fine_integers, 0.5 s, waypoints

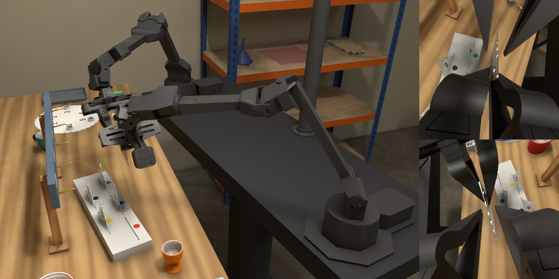R 464 -3 192, 0 66 -75, 100 -1 -1, 20. L 463 36 169, 0 -57 -82, -100 0 0, 0. Camera 748 990 740, -43 -76 -49, -87 49 1
46355,-280,19232,-18069,-17912,-6731,2000,46277,3600,16875,18691,-18738,5877,2

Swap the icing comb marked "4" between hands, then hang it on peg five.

46488,816,17965,-18028,-17917,-6725,0,46479,3719,16787,18741,-18700,5880,0
